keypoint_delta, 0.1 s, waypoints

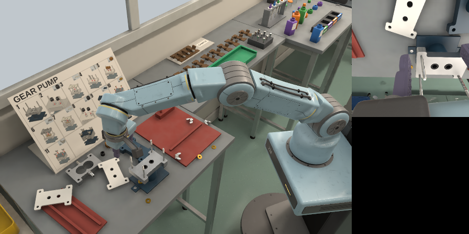R -183 746 635, -8 100 4, 48 0 88, 61. Base. Camera 884, 0 68 73, 100 0 0

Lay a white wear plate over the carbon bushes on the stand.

R493508499491499506503500498 B500500500
